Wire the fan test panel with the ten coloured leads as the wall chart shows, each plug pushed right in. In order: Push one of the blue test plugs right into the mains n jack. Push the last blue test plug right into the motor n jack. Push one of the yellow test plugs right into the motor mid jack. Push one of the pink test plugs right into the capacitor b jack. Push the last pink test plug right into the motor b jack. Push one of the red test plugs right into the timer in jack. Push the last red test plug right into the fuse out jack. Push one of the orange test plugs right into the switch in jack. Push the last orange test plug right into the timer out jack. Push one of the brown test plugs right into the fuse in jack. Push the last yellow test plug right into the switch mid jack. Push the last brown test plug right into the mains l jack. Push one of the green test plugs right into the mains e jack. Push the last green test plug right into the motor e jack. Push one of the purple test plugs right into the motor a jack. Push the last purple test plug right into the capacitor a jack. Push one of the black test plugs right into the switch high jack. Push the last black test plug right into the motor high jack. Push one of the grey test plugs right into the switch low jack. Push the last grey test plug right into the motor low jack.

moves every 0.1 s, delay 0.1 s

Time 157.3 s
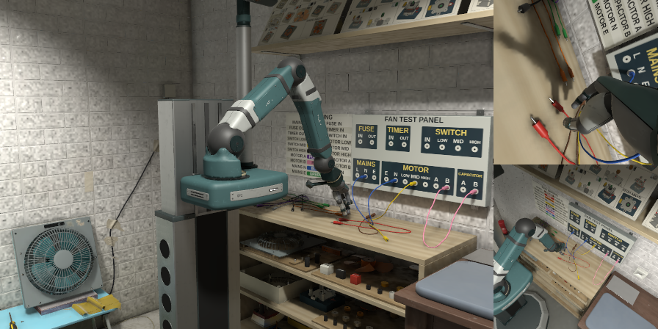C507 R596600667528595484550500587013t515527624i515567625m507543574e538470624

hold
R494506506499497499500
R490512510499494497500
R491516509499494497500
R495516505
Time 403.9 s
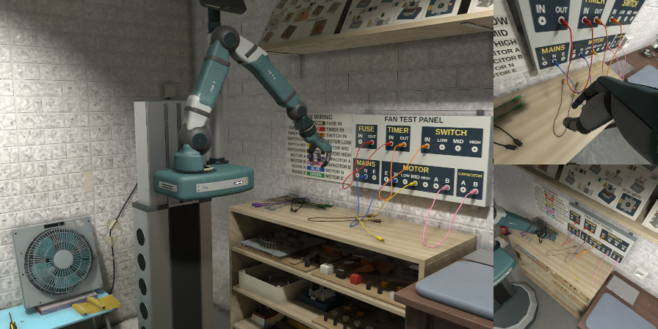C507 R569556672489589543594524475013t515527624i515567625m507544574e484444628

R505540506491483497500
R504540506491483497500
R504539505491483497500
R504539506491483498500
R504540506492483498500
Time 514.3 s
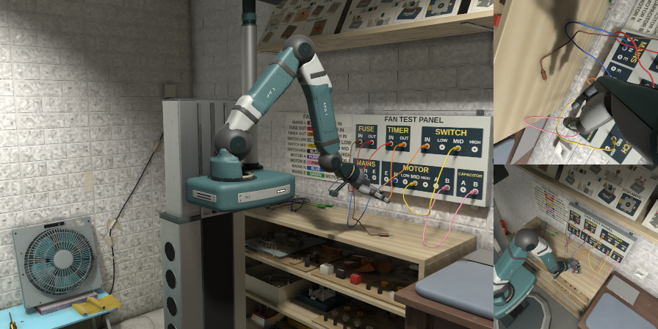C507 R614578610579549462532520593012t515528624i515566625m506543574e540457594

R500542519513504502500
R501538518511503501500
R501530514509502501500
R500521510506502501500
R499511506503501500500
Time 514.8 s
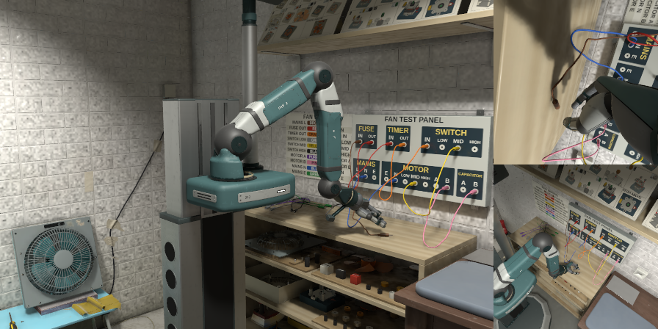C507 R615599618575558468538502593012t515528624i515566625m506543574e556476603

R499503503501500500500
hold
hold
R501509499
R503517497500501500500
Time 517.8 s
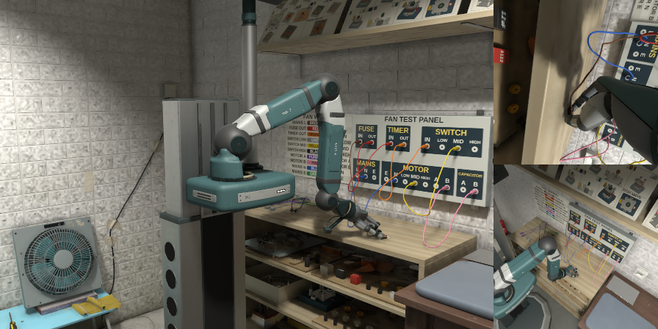C507 R613607615574559467540500592002t515534624i516559626m506543574e561485604

Rt500505498i501493497m500500499
Rt501511496i502489495m500500497
Rt502514495i503486494
Ri502487495m500500497
Rt501512496m500500497
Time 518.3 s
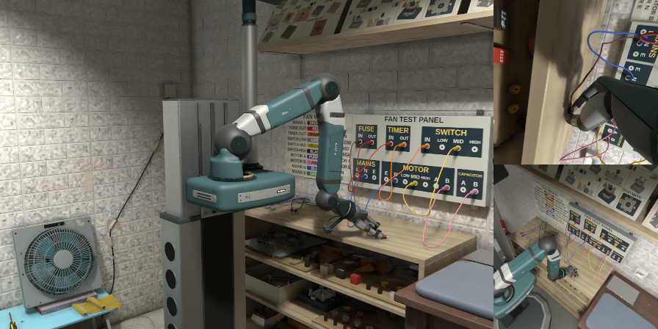C507 R613607615574559467540500592000t515535623i516557625m506543572e561485604

Rm500500497
Rm500500497
hold
Rm500500497
R499497500
R497492500m500500497
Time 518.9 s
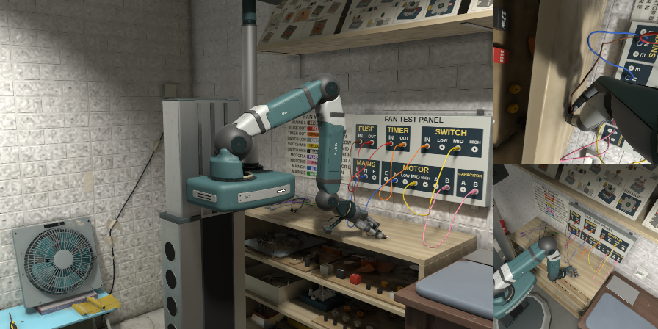C507 R613607615574559467540500592000t515535623i516557625m507544567e561485604

R497486501t501509498i502490497m500500497
R498483501t501505499i501494498
R500487500t501504499i501495499m500501499
R500494500
hold
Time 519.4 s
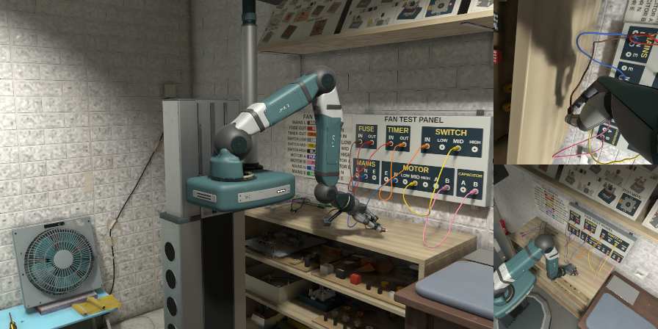C507 R612601615574559468540500592001t515534624i516557625m507544564e558478603

hold
R499495499496498499500
R498490499492495498500
R497485500489493498500t501506499i501493498
R497482499487492498500
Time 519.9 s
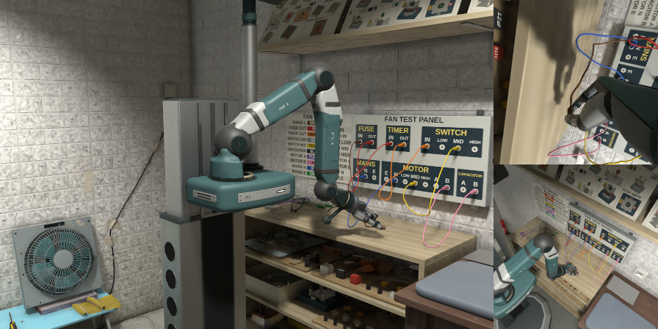C507 R612598615576556467537505593001t515534624i516557626m507545564e556476603

R497479499485491497500
R497478499484490497500
R497478499484490497500
R496479499484490497500
R496479498485490497500
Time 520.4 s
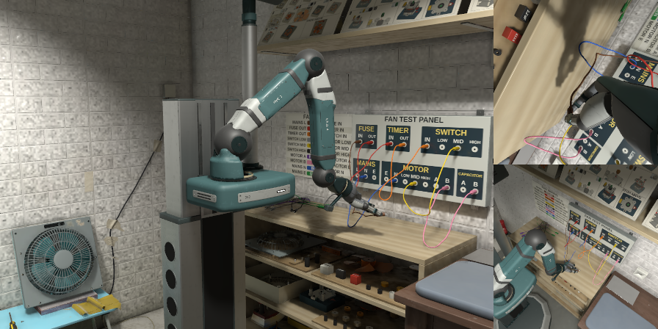C507 R610587615584543467521530593001t516534624i516557626m507545564e548465601

R497480498486491498500
R498483498488492498500
R499487499491494498500
R499493499495497499500
hold
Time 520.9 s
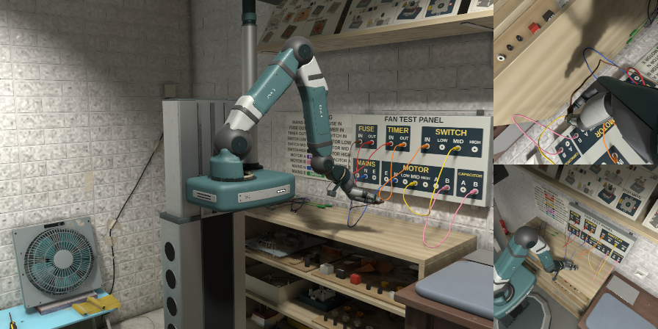C507 R609577615591531473508551586001t516534624i516557626m507545564e539457598

hold
hold
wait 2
B494500500
B485500499
B473500499
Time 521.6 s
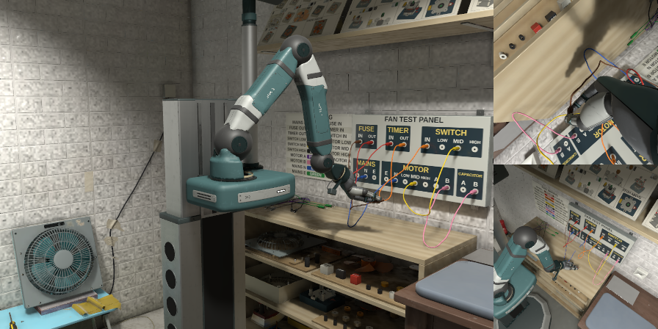C507 R609576615591531473508552585001t516534624i516557626m507545564e538457598

B463500499
B454500498
B447500497
B440500497
B436500497
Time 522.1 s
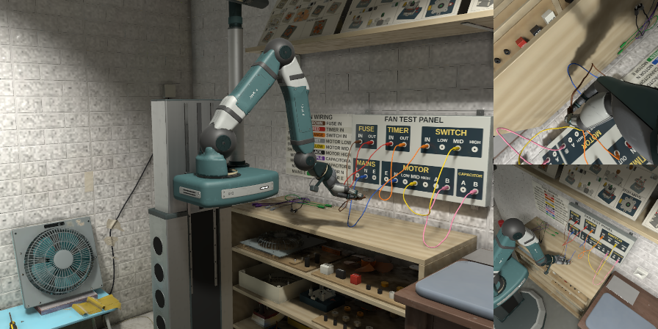C507 R595576630591531472508552585001t516534624i516557626m507545564e524457614

B434500497
B434500497
B435500497
B438500497
B444500498
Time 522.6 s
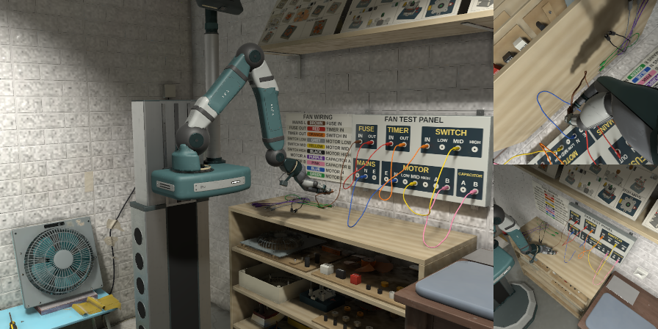C507 R572576656591531471509552585001t516534624i516557626m507545564e502457640

B451500498
B459500498
B468500498
B479500499
R501500499 B490500500
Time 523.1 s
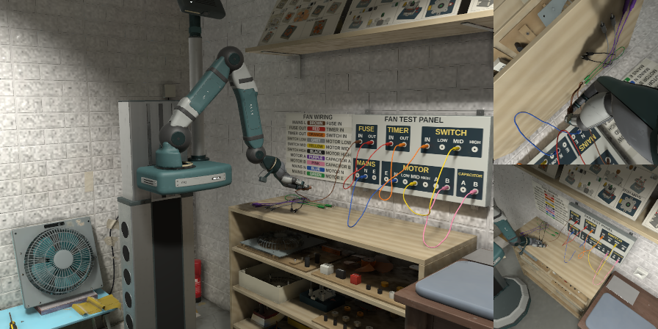C507 R556576675590531471510552585001t516534624i516557626m507545564e486457659

hold
hold
hold
hold
hold
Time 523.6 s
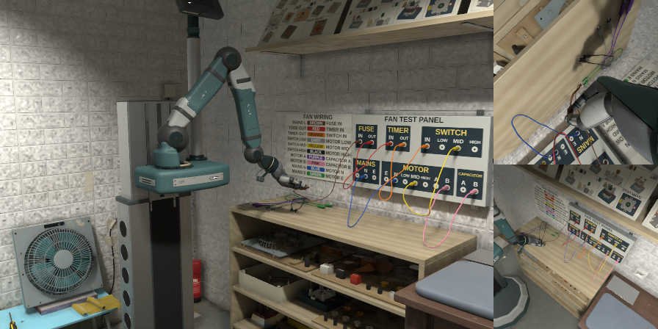C507 R555576676590531471510552585001t516534624i516557626m507545564e484457661

R502498502497498500500
R504496505493495500500
R506495508490492500500
R508493510488490500500
R509492511487489500500
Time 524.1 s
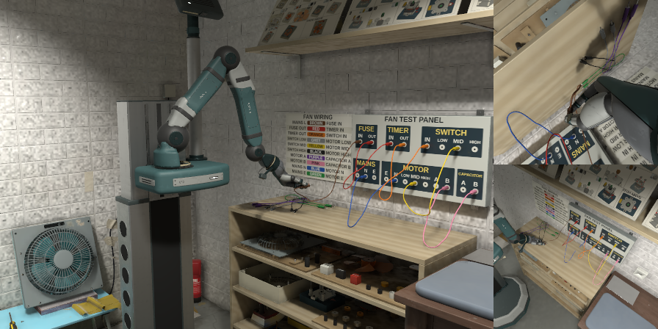C507 R556575679592529475504559580001t516534624i516557626m507545564e483456661

R509492511486488501500
R510492512486488500500t501507498i500494498
R510491512486487500500t501508498
R510491512486487500500t501509497i501492497
R510491511487487500500t501508498i501493498
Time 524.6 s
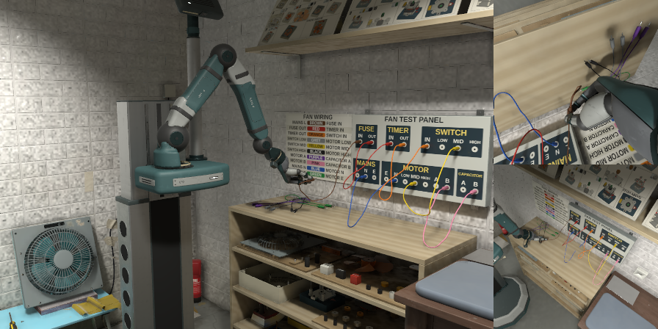C507 R562570685596524489487578561001t516534624i516557626m507545564e480454662

R510492512487487500500t501509497i501492497m500500499
R511492513487487501500t501506498i501494498
R517492516488487501500
R524493519489488500500m500500501
R533497523493492500500t501507498i501493498
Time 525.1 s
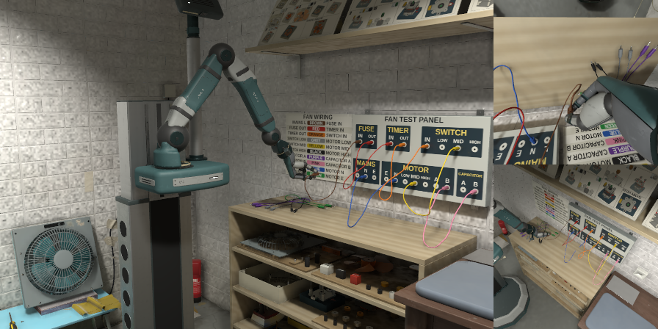C507 R569566693597524507475590536001t516535624i516557625m507545563e479453663

R541501525497496500500t501506498i501494498
R543503523t501507498i501493498
R541504518t501508497i502491497m500500499
R534503508501501500500t501510497i502490497
R525503499501502500500t501511497i502488496
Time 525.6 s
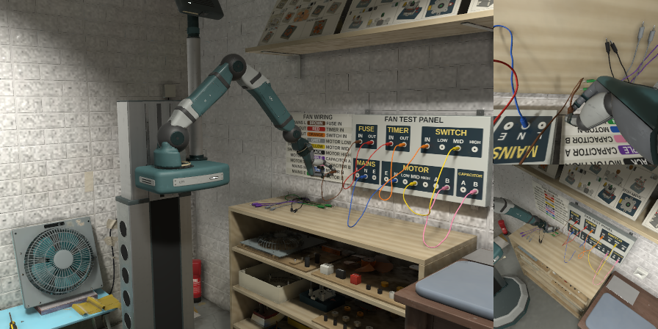C507 R590566705596525513472592527001t516535624i516558626m507545564e490463668

R513501497t501509497i501490496
R504500498t500506499i500494498
hold
R499500499500500500500m500500501
Rt501506498
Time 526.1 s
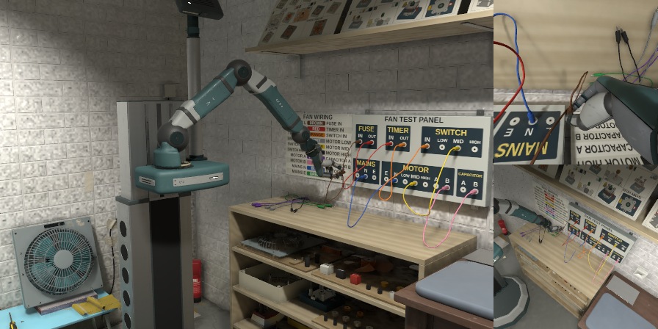C507 R597567705596525511473592528001t516535624i516557625m507545563e494467669

R500500500
hold
hold
hold
R508502495500501500500
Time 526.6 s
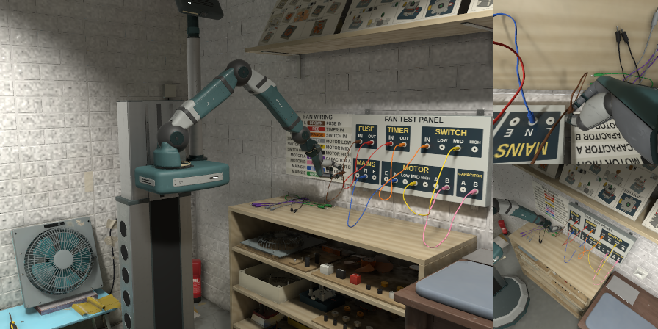C507 R597567705596525511473592528001t516535624i516558626m507545564e494467669

R516504491500502500500
R518505487500503500500
R515504485500503500500
R510503488500503500500
R507502492
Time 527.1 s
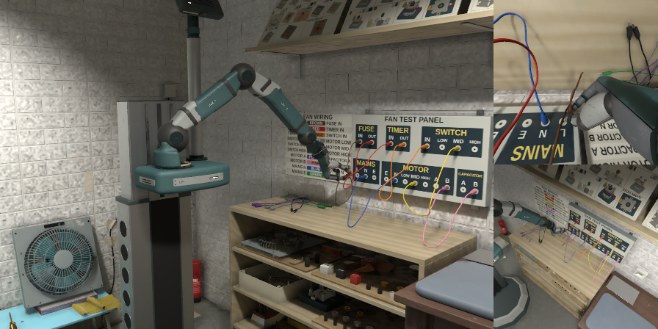C507 R604569700596525507474592529001t516535624i516558626m507545564e498471667

hold
R501500498
hold
hold
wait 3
R501500500498497499500
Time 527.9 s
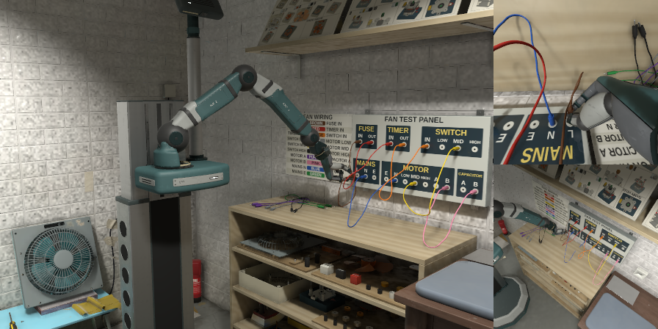C507 R606569697597525506474592529001t516535624i516558626m507545564e499472667

R502500501496495499500
R502500502497496499500
R502500502t500505498m500500501
R503499502i501494498
R503499502t500505499
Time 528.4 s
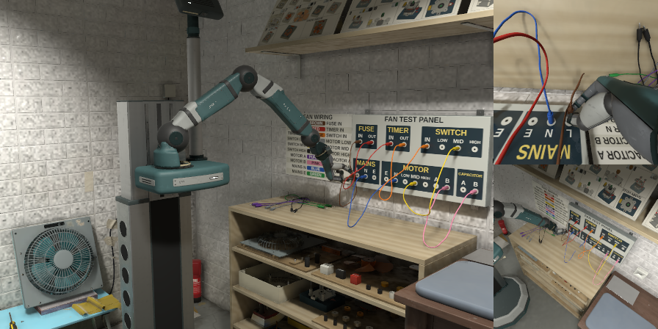C507 R607570698597524510474594524001t516535624i516558626m507545564e499473667

hold
R501500501
hold
hold
hold
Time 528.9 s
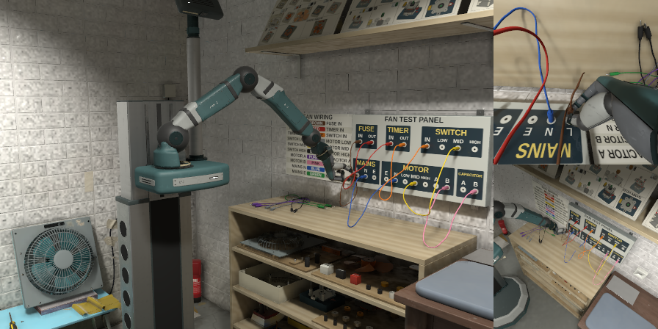C507 R608570699597524510474594524001t515534624i516557625m507545565e500473667

R501499501
R502499501
R502500502
Rt500506498m500500501
R502500502t500507498i501494498
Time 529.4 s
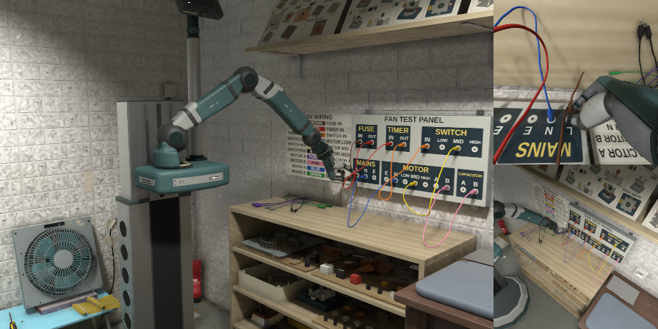C507 R608569699597524510474594524001t516534624i516557625m507545565e500474667

Rt500508498i501492498m500500499
Rt500509497i501491497
Rt501510497i502489497m500500498
Rt501511496i502488496
hold
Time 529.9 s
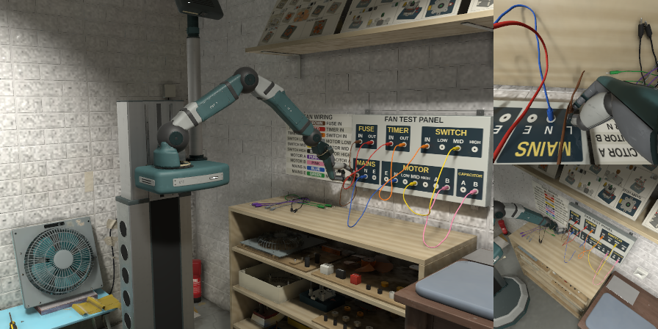C507 R608569700597524510474594524001t515535624i516557626m507545564e500474667

hold
Rm500501499
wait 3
R501500501t501512496i502487495
R502499501t501513496
R502499501499499500500
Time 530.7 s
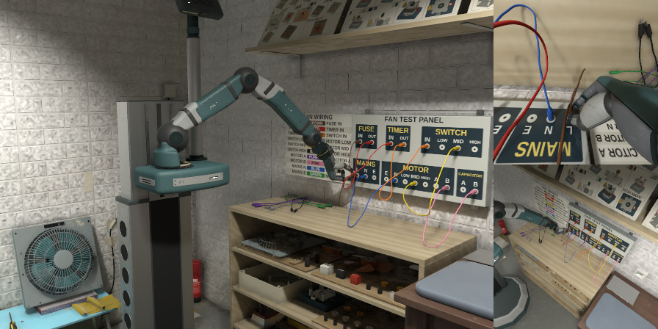C507 R609569700597524510474593524001t515535624i516557625m507546563e500474667

hold
R502500501500500500500
hold
hold
hold
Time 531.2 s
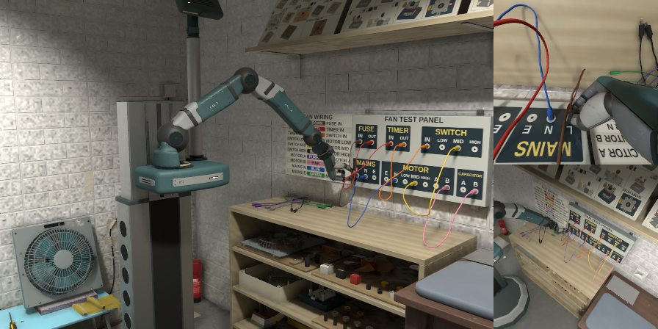C507 R609569700596524510474594523001t516535624i516557625m507546563e500474667

R500500500
hold
hold
hold
R500500500
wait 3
Rt501510497i502491497
Rt500503499i500497499
Rt500499500i500501500
Rt500496500i499503500
Ri500503500
hold
Rt500501500i500503500m500500502
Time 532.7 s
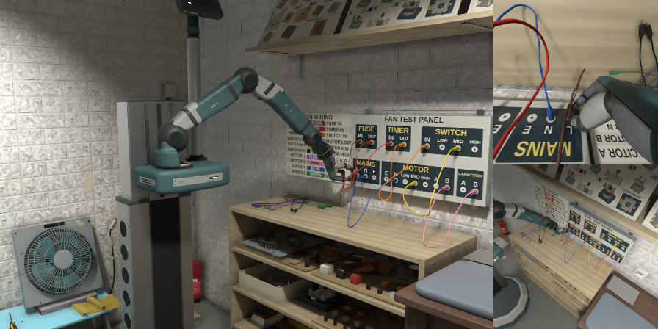C507 R609569700596524510474594523005t515532624i516560626m507546563e500474667

Rt500500501m500498506
Rm500499504
R499501498t500499500m499499507
R499502496t500506500i500495500m499500507
hold
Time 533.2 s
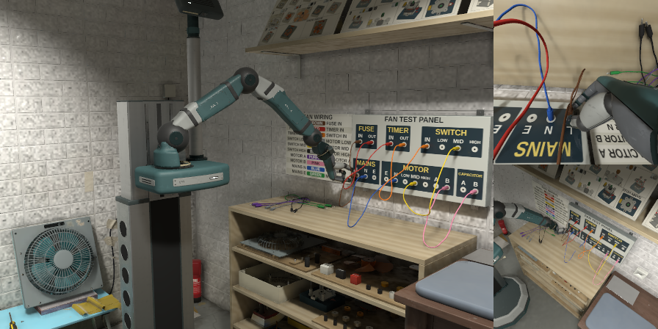C507 R609570700596524510474594523007t515531625i516563626m507544568e500474667

Ri501494500
Rt500501500i500497500m500500501
Rt501514495i502486495m500500499
Rt502526490i504475489m500500497
Rt504533485i507469484
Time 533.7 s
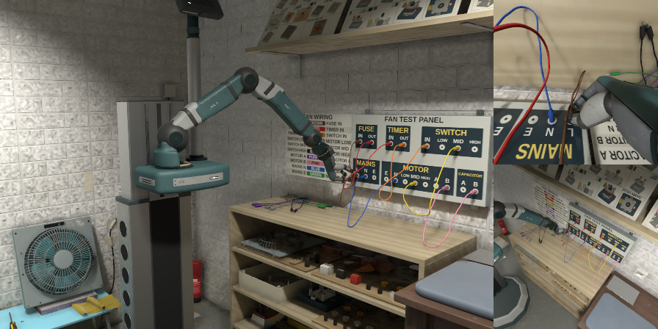C507 R609570699596524510474594523000t515536625i516557626m506544573e500474667

R501499501i506469484m500500497
R503498502m500500497
R504498504m500500497
R506498505m500500497
R507498506
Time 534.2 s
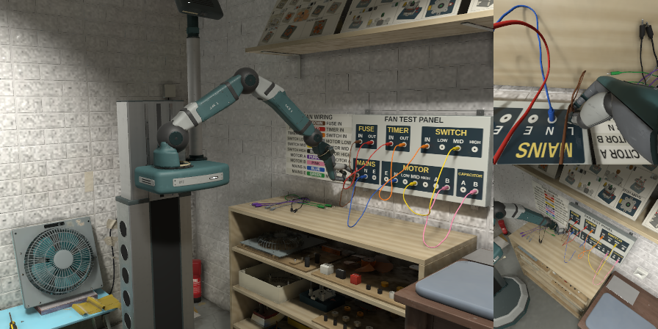C507 R609570699596525510473594523000t516537625i516557626m506544568e501475667

R508498507m500500497
R508498507
R508498507
Rm500500497
hold
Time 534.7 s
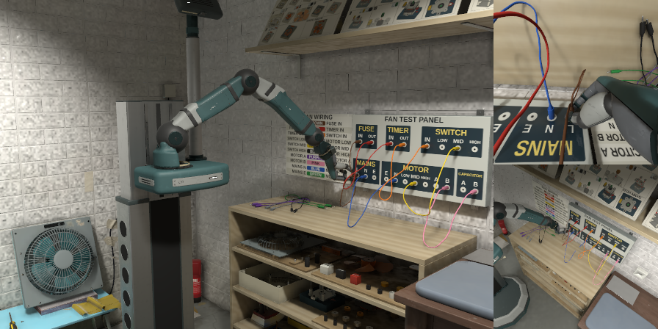C507 R610569700596525510473593524000t517537624i516557626m506544565e501476668

hold
R503499502t501523491i504478490
R500500498t500507498i501493498m500500501
R500500499t500499500i500501500
R498499500
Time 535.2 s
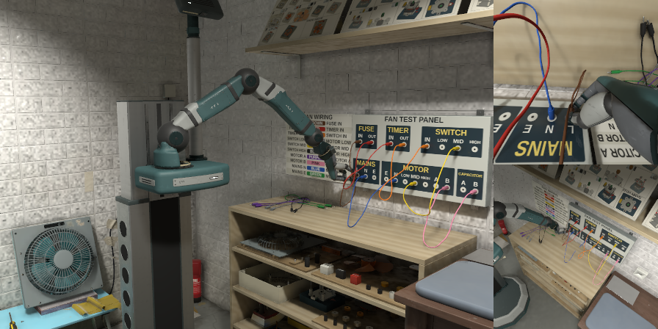C507 R610570700596525510474594523000t516536625i516558626m506544563e501475668

R491497501t501498500i500502500
R481494501t501497500i500504500
R468492498502501501500t500492499i500509499m500501503
R461492495505505502500t499493499i499507499m500500504
R463494498509509503500i499504500
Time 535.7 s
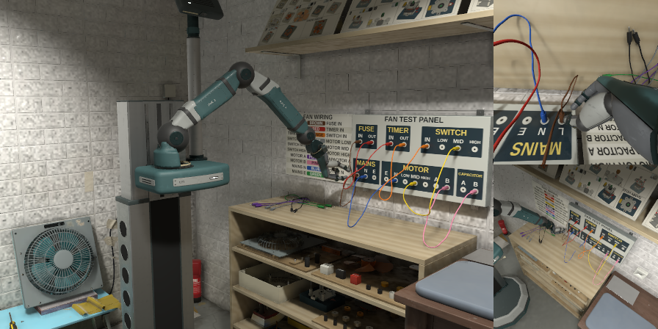C507 R600567700596525510473593526010t517530624i516564625m506545566e496469667

R468496502511511505500t499499500m500497505
R473497504512513506500m500498505
R476498506513513506500
R479499507513513506500m500500502
R482500507512513506500m500501502
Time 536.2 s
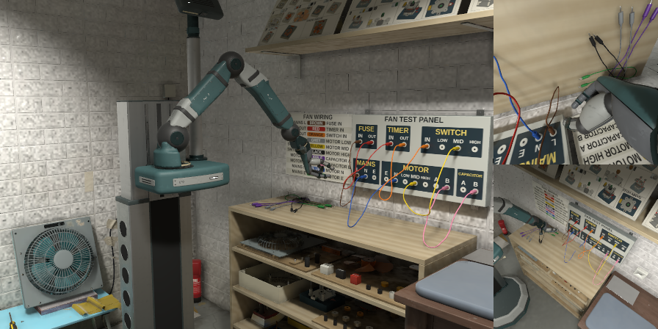C507 R584566700594533495474582551012t516527624i515567626m506542572e487460666

R484501508512513506500
R485503508512513507500
R487503508511513507500m500501501
R489503509511513507500
R490504509511513507500
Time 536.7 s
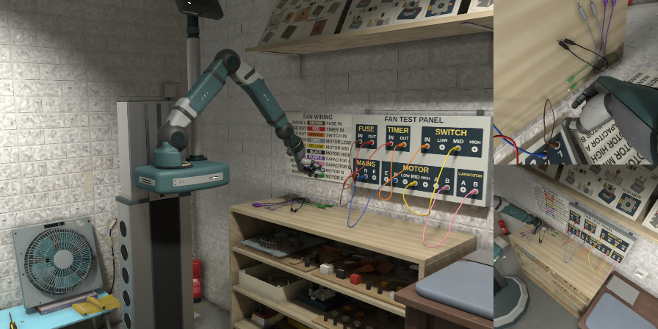C507 R576567704586547481481565574013t516527624i515567626m506543574e483458667

R490504509511514507500
R491504509511514507500
R492505509511514507500
R492505509510514507500
R493505509510514507500
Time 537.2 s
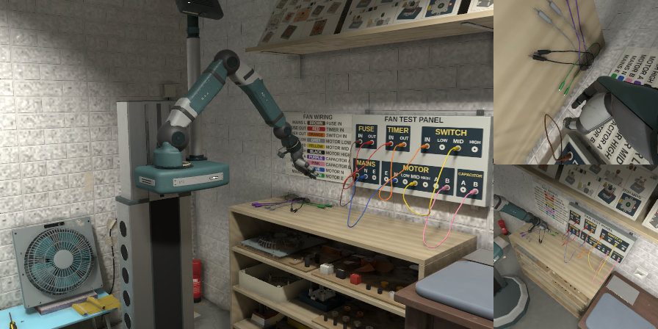C507 R570571708572563471495546588013t516527624i515567626m506544574e483458669

R493506509510514507500
R493506508510515507500
R493506508510515507500
R493506509510515507500
R493506509510515507500
